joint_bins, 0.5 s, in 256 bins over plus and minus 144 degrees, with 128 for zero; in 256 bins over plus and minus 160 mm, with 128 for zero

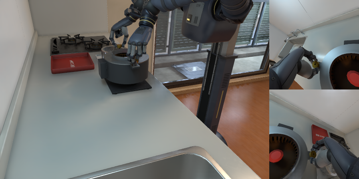R joints 111 12 -111 104 -107 86 -61, 521 -18 163, -1 0 -100, 90 -44 0, 20, tips 13 29 124, 23 63 125, 6 64 126, -10 43 56, -22 42 51. L joints 116 41 -120 117 69 -87 119, 517 218 163, 0 -1 -100, -73 -68 1, 19, tips 15 -30 124, 24 -64 125, 6 -62 124, -10 -43 56, -22 -42 51. Torso joints 694. Base. Camera 785 979 454, -29 -83 -47, -95 32 2

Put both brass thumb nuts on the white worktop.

127 142 127 133 126 99 81 12 130 133 126 128 126 128 128 126 127 128 128 128 128 128 128 125 117 127 109 152 114 161 11 128 129 129 128 128 129 128 127 129 128 128 128 128 128 128 128 128 128 128
